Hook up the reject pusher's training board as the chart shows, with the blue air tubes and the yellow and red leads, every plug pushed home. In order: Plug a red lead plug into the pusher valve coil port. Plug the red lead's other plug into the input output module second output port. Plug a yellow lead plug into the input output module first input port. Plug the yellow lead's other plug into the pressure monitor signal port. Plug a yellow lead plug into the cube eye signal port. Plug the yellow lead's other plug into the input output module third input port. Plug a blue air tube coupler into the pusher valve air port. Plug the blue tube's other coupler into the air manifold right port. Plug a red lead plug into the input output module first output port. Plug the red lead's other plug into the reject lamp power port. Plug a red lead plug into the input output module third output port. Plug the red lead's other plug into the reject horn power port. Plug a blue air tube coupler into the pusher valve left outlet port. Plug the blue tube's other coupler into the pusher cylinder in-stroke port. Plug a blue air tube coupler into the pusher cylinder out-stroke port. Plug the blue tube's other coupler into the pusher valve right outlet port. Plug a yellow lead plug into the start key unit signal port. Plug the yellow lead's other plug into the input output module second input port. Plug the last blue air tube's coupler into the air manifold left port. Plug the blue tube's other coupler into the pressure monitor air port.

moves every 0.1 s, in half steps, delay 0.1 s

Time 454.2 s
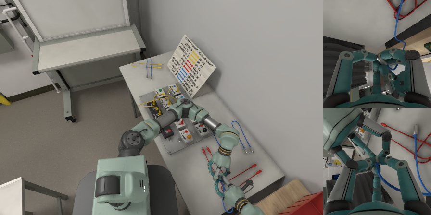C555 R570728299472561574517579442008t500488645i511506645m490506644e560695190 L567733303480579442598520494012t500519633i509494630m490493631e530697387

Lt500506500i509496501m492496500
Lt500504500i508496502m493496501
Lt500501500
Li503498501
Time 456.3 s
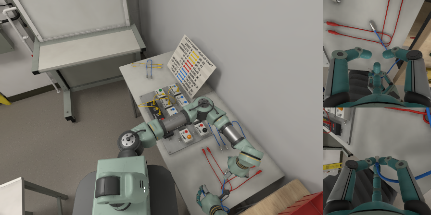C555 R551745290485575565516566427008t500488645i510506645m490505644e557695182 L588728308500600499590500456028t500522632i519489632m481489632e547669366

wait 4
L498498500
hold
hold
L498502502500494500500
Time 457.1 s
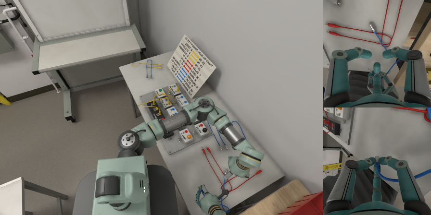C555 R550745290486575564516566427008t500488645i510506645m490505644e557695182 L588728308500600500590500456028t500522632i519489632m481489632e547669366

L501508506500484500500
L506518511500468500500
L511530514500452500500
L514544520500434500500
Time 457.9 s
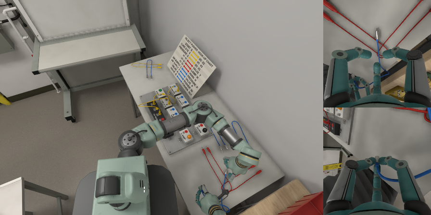C555 R550745290486575564516566427008t500488645i510506645m490505644e557695182 L592739313500600500600500508028t500522632i519489632m481489632e547678367

L519580525500438498500
L516582522500458498500
L511584518500476498500
L508576511
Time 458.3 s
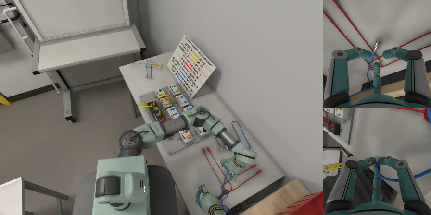C555 R550745290486575564516566427008t500488645i510506645m490505644e557695182 L595753317500600499592500540028t500522632i519489632m481489632e546688367

L501564506
L498546500
L498532500502500500500t500496500i497502500m503502500
Lt500495500i496502500
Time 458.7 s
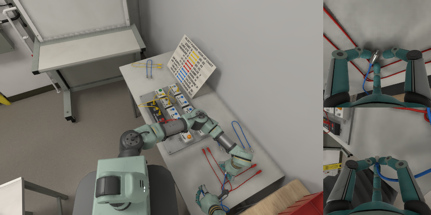C555 R550745290486575564516566427008t500488645i510506645m490506644e557695182 L596764318500600499590500543028t500522632i519489632m481489632e545695367

L498506498i496502500m504502500
L496504501500500500500t500497501i496502501m504502501
Lt500497501m501501501
Lt500497501i501499501m498499501
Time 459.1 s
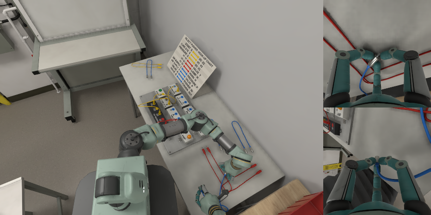C555 R550745290486575564516566427008t500488645i510506645m490506644e557695182 L596765318500600500590500543018t500517632i515491632m485491632e545696366

L498504500t500499500
Lt500499499i496503498m505502498
Lt500497497i492506495m509505495
Lt500495496i489507493m512507493
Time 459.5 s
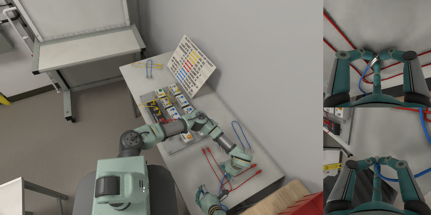C555 R550745290486575564516566427008t500488645i510506645m490505644e557695182 L596765318500600500590500543016t500514632i514491632m486492632e545696366

Ri479484483 L496502501t500495497m510505494
Li490505495m507502496
Lm506499498
Rt500519489i477484483m523487483 Lm506498498
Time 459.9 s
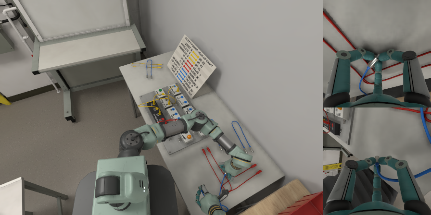C555 R550745290486575564516566427008t500488645i511506645m490506644e557695182 L596765318500600500590500543010t500512630i514492630m489498629e545696366

Li491506495
Rt500520488i476484481m524486482
Rm524486481
Rt500521486i475483479m525486480 L496498501
L496492501
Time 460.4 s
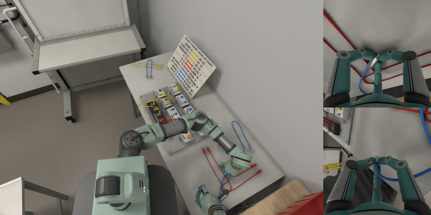C555 R550745290486575564516566427007t500488645i511506645m490505644e557695182 L596765318500600500590500543010t500512630i514492631m489497629e545696366

L496484501i491507494m507497497
L498476500
R498494498 L498460500i490507493m506497498
R498486498t501522486i474483478m526485479 L498444498
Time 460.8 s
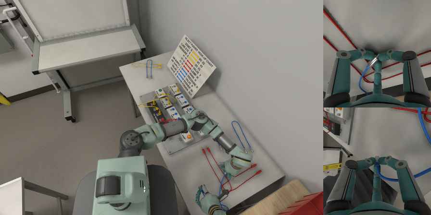C555 R550745290486575564516566427007t500488645i511506645m490505644e557695182 L596764318500600500590500543010t500512630i514493631m490496629e545695366

R503462495497494494500 L500422498i489507492
R509432492494486487500t501523486i473482477m527485478 L501400494
R520408486488474476500 L505384491498500502500
R529400479482464467500m527484478 L508382486497498505500
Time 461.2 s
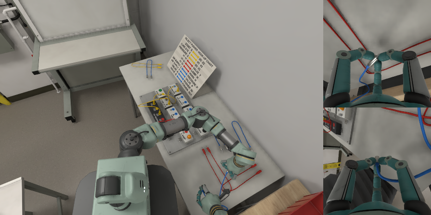C555 R551740289486576563520565426007t500488645i511506645m490505644e558691182 L597753317500600500590500543010t500512630i514493631m490496630e546689367

R536404474477454461500t501523485i472482476m527484477 L509390484495498507500
R542412471475446460500 L511400482493498509500e517450471
R546420470473442460500e505422519 L513410482491498510500e515456467
R547426468471438462500e498392535 L513418482490498512500
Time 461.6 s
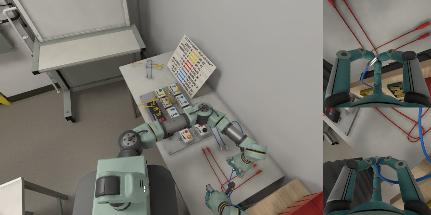C555 R557725285489585551549549428007t500488645i510506645m490505644e560672185 L598735315497600498590503544010t500512630i514493631m490496630e548677365

R547432468470436465500 L515426479490498512500
R549434465468434467500 L515428479490496512500
R551438465467432471500 L515434479490496512500t500498499i489508492m506496499
R552442463467432475500 L515436479490496514500
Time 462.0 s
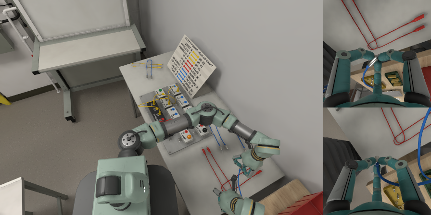C555 R565714279493594532580525445007t500488645i510506645m490505644e560654190 L601722312491599492589512544010t500512630i514493631m490496630e550670360

R552444463468432479500 L515440479488496514500
R552448463468436481500 L515444479488496514500
R549452465471442487500 L515450479490496512500
R543458468476454490500 L511458482490498512500
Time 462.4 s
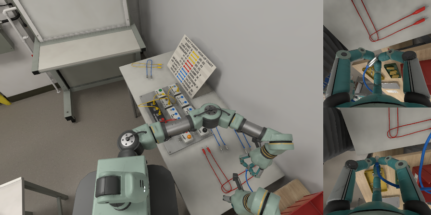C555 R575705272497599512597506477007t500488645i510506645m490505644e557641197 L604712308483597485586522545010t500512630i515493631m490496630e552664352

R536466474483466495500 L509464484491498510500
R529474479489480496500 L506472487493498507500
R520482484 L503480491497498505500
L499488494
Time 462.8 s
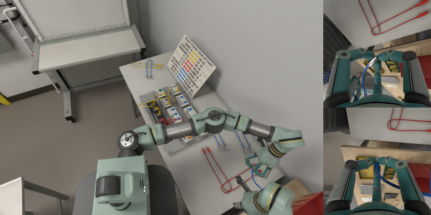C555 R582700267499600501600501499007t500488645i510506645m490505644e555634202 L606706305477595480584530545010t500512630i515493631m490496630e554660343

hold
hold
Li489508491m505496499
hold
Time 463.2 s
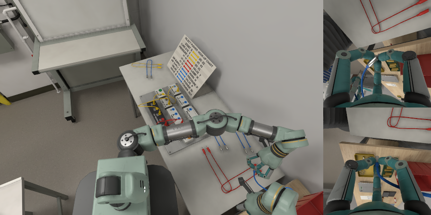C555 R583699266500600500600500500007t500488645i510506645m490505644e555634202 L606705304476595479583531545010t500512630i515493631m490496630e554659341

hold
hold
L492500501
hold
L492500501
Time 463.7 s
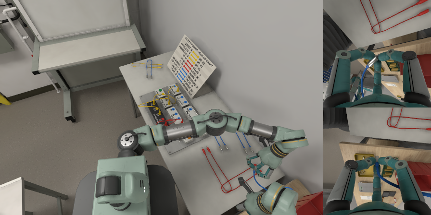C555 R583699266500600500600500500007t500488645i510506645m490505644e554634202 L606705305476595479583531545010t500512630i515493631m490496630e554659341

hold
hold
Li488508490m505495499
B499508509
B496521524
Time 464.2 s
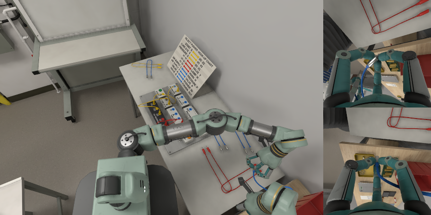C555 R583699266500600500600500500007t500488645i510506645m490505644e554634202 L606705305476595479583531545010t500512630i515493631m490496630e554659342

L493498507498500500500 B492535541
B489547554
B486555564
L489498506 B485559568
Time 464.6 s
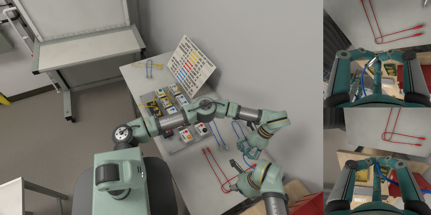C555 R579699290500600500599500511007t500488645i510506645m490505644e557634225 L598705331478595477578531554010t500512630i515493631m490496630e542659364

B486557566
R500496488502500500500 B488550559
B490540547
Rt501524484i472481475 B494527532
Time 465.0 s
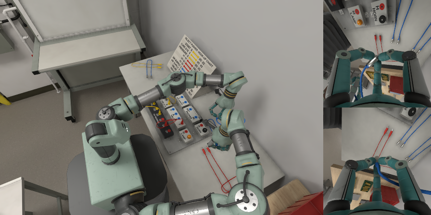C555 R564698336500600499596500529007t500488645i510506645m490505644e555633265 L575705380483595472567532567010t500512630i515493631m490496630e515659399

B498513515
B501510512
B503519523
B505534539
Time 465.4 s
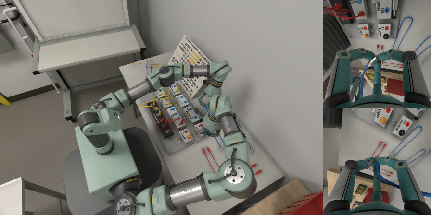C555 R558698349500600500594500535007t500488645i510506645m490505644e554634278 L566705393485595472562532572010t500512630i515493631m490496630e505659409

B506547553
B506556563
B506560568
B506558565
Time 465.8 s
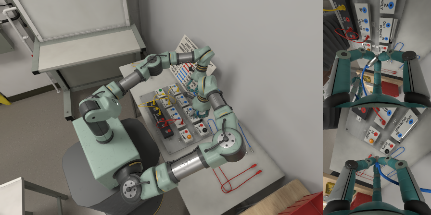C555 R546699383500600500588500548007t500488645i510506645m490505644e550634313 L548705428489595470552532580010t500512630i515493631m490496630e483659436

Lt500499500 B506551557
B504540546
B503526531
B502511514
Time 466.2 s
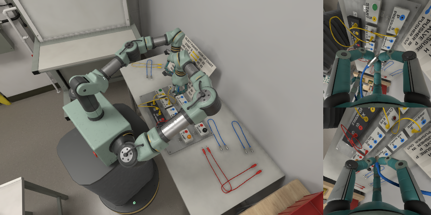C555 R524698419500600499578500562007t500488645i510506645m490505644e542634349 L518705464494595468538532587010t500512631i515493631m490496630e455659460

hold
hold
hold
L490498504500500500500
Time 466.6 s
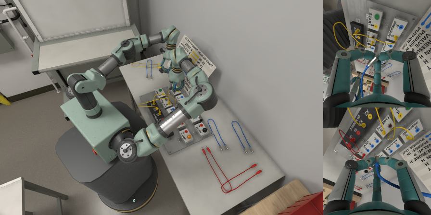C555 R522699423500600500577500564007t500488645i510506645m490505644e540634354 L515705467495595468536531588010t500512631i515493631m490496630e451659463

hold
L492498501
hold
hold
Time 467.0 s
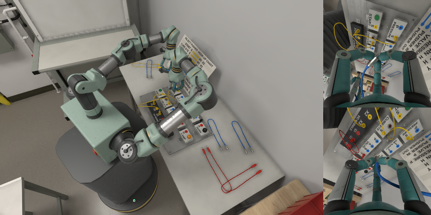C555 R521699424500600500577500564007t500488645i510506645m490505644e540634355 L514705468495595468536532588010t500512631i515493631m490496630e451659463

hold
hold
hold
hold
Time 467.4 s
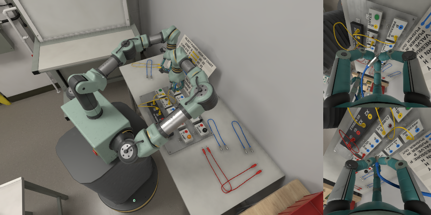C555 R522699423500600500577500564007t500488645i510506645m490505644e540634355 L515705467494595468536532588010t500512631i515493631m490496630e451659463

R498510498
R498528498
R499560496
R499588496 L497498496
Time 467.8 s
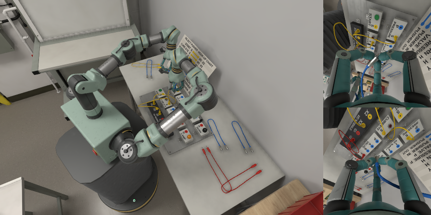C555 R521700423500600500577500564007t500488645i510506645m490505644e540635355 L515705468494595468536532588010t500512631i515493631m490496630e451659463

R499616496
R500634498
R497632496
R497620496 L497496496
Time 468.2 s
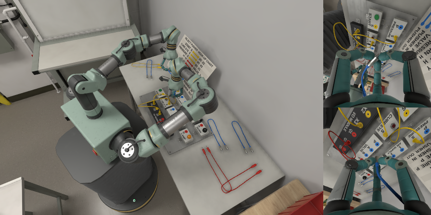C555 R522718423500600500577500564007t500488645i510506645m490505644e544645358 L515705468494595468536532588011t500512631i515493631m490496630e451659463

R495592497
R498570498
R498540498 L495498495
R498520498
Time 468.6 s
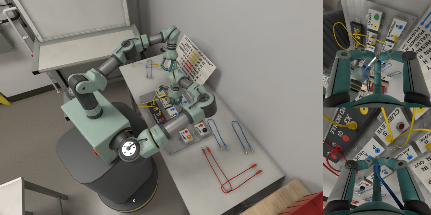C555 R521735423500600500577500564007t500488645i510506645m490505644e547656360 L515705468494595468536532588011t500512631i515493631m490495630e452659463

hold
hold
R500498498 Lt501498499m504495499
hold
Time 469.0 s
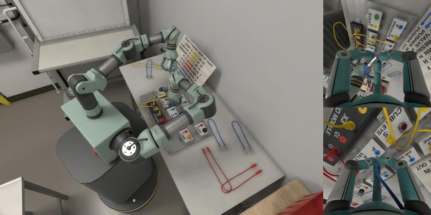C555 R521738423500600500577500564007t500488645i510506645m490505644e547657361 L515705467494595468536532588011t500512631i515493631m490495630e452659463

Rt501524484m527485478
hold
Lm506498498
hold
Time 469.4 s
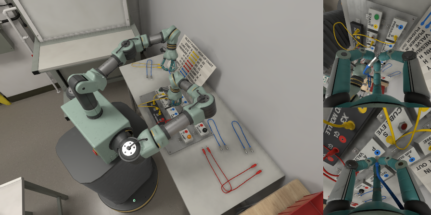C555 R522738423500600500577500564007t500488645i510506645m490505644e547658361 L515705467494595468536532588011t500512631i514493631m489494631e452659463

hold
hold
R498506498
R498516498500500502500
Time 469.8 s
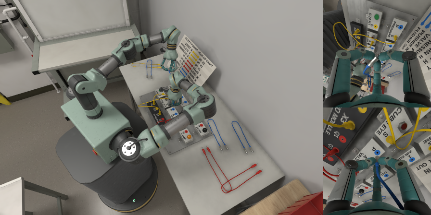C555 R522738423500600500577500564007t500488645i510506645m490505644e547658361 L515705467494595468536532588011t500512631i515493631m489494631e452659463

R498524498 Li487506491
R500528498
R500524498500500502500
R500520498
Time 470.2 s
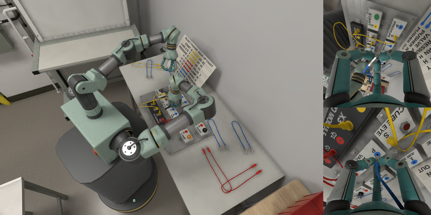C555 R522742423499600500577501564007t500488645i510506645m490505644e547660361 L515705467494595468536532588011t500512631i514493631m489494631e452659463

R500512498
R502510498
R502508498
R501508496
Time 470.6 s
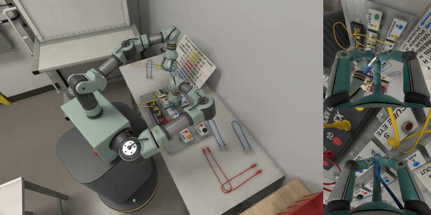C555 R522745423498600500577501564007t500488645i510506644m490505644e548662361 L515705467494595468536532588011t500512631i514493631m489494631e452659463

R499508496
R500510498
hold
hold
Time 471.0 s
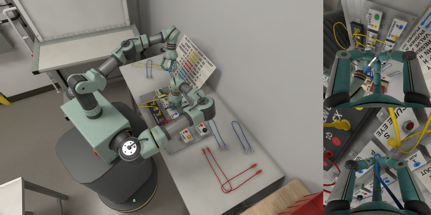C555 R522746423498600500577501564007t500488645i510506644m490505644e548663361 L515705467495595468536531588011t500512631i514493631m489494631e452659463

hold
R499510496t501524485i472481475
R499514496t501524485m527485479
R499518496t501524485
R500522498t501524485 Lm506499497
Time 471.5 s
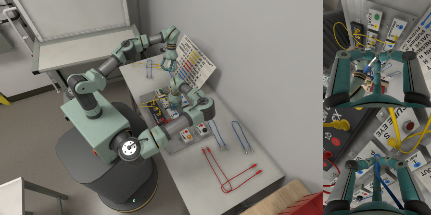C555 R522746423498600500577501564007t500488645i510506644m490505644e548663361 L515705467495595468536531588011t500512631i514493631m489494631e452659463

R500526498t501524485
R500524498t501524485
R499522496i471484477m528484477
hold
